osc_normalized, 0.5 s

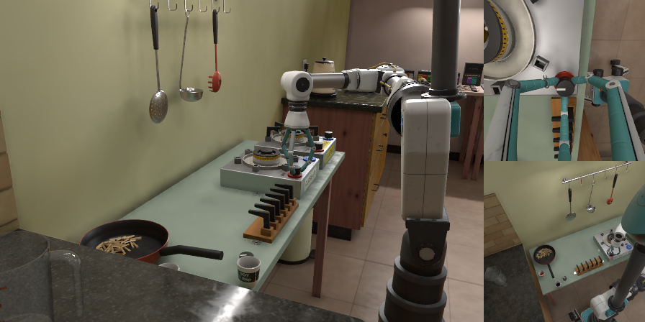R 392 -350 874, -2 4 -100, -82 57 4, 28, tips 0 -18 197, 18 11 198, -19 11 199. Camera 141 1017 1357, 29 -90 -31, -95 -31 1

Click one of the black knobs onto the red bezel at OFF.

[-0.002, 0.003, -0.038, 0.001, -0.003, 0.019, 0.70, 0.006, 0.019, -0.013, 0.022, -0.022, 0.009, -0.007, -0.007, 0.010]
